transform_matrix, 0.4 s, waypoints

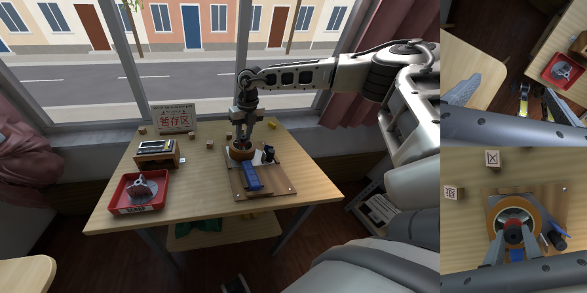R 488 -306 96, 0 0 -100, -14 -99 0, 29. L 480 302 272, 0 0 -100, 0 -100 0, 110. Base. Head -25 40. Camera 117 -36 427, 70 -32 -64, -42 -91 0
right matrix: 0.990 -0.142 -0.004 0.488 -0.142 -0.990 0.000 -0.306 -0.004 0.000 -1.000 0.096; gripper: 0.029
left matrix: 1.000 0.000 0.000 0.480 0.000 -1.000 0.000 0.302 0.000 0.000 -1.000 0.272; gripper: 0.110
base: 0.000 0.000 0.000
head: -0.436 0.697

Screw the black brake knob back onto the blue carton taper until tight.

right matrix: 0.477 -0.879 -0.002 0.488 -0.879 -0.477 0.003 -0.305 -0.004 0.001 -1.000 0.095; gripper: 0.019
